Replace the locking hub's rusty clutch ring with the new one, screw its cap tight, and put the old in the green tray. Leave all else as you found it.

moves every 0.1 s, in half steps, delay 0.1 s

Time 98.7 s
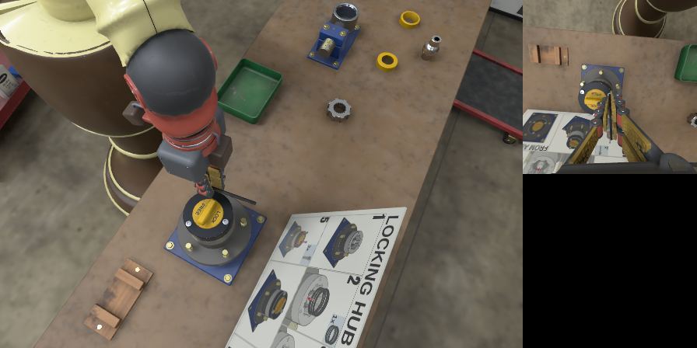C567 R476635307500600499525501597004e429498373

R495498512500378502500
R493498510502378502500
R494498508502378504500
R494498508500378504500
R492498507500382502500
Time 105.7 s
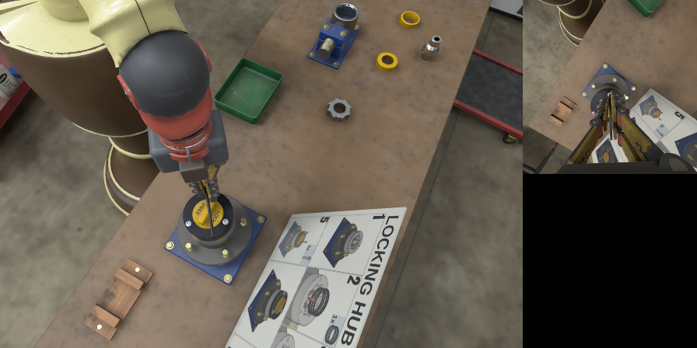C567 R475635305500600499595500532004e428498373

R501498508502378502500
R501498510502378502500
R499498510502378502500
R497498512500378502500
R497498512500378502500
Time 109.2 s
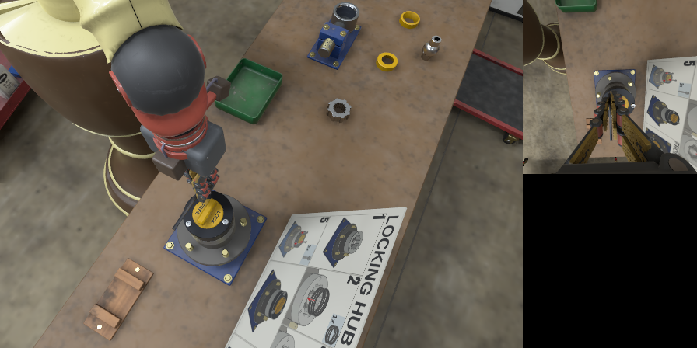C567 R474633306500600500584500445004e427497374

R495496508498612498500
R495496508500610498500
R497496508500608500500
R499496508500602500500
R501496508498594500500
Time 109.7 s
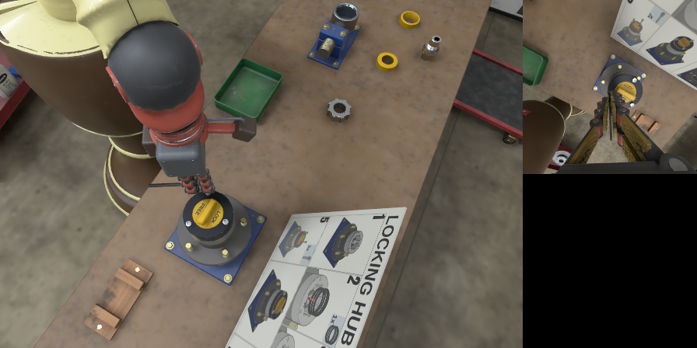C567 R473633307500600500498500400004e427496374

R500498506498572498500
R498500506500550498500
R498502504500526500500
R500504502
R500504502
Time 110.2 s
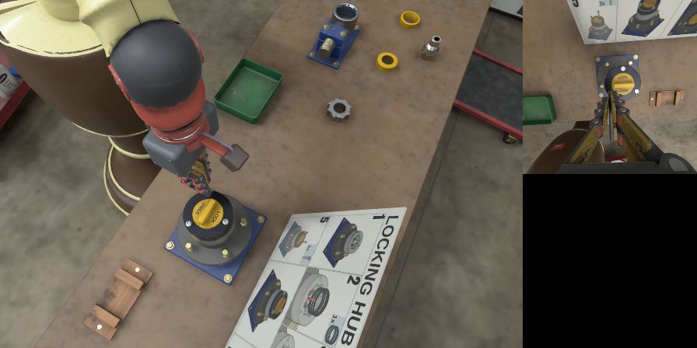C567 R473634308500600500451500413004e427496375

R500506502
hold
R498506504500500500500
hold
hold
R498504502500484500500
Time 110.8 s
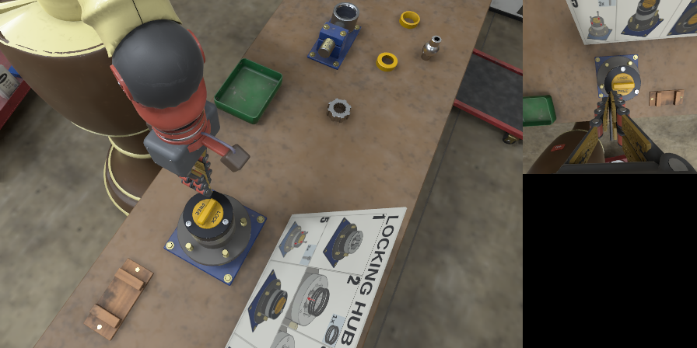C567 R473634308500600499451499413004e427497374

R500502502500474500500
R500504502500492500500
R500504504500520500500
R498500506500534500500
R498498506500532500500
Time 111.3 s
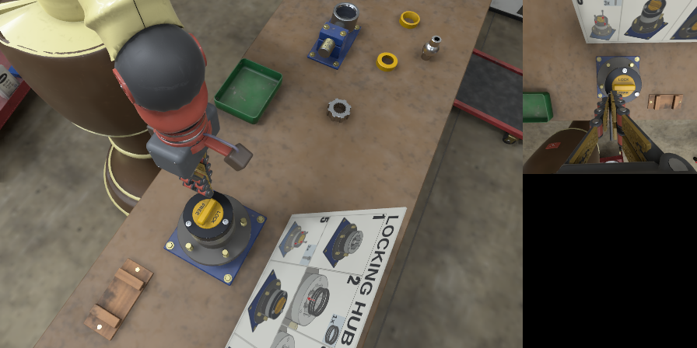C567 R474635308500600499454499411004e427497374

R498498506500506500500
R498498504500482500500
R498498504500480500500
hold
R498498504502498500500
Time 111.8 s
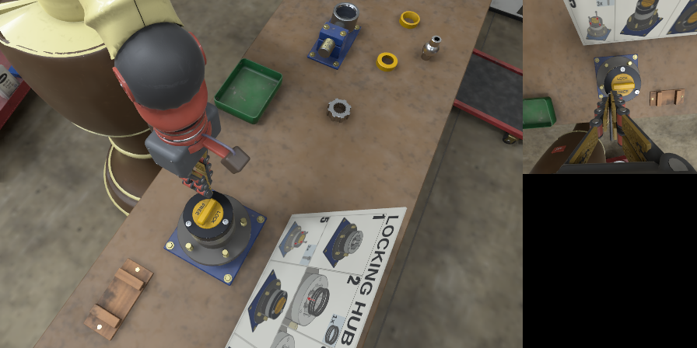C567 R474635308500600499450499413004e427497375

hold
hold
R498498504500476500500
R496498502500448500500
R496498500502420502500
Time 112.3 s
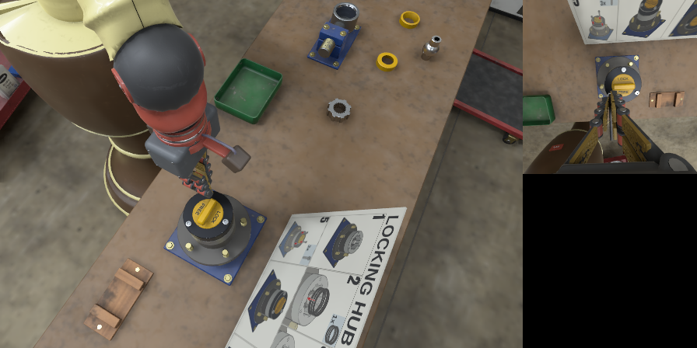C567 R473635308500600499457499410004e427497374

R498498498502402502500
R498498498500390502500
R500498498500386502500
R500498498500386502500
R502498500502386502500
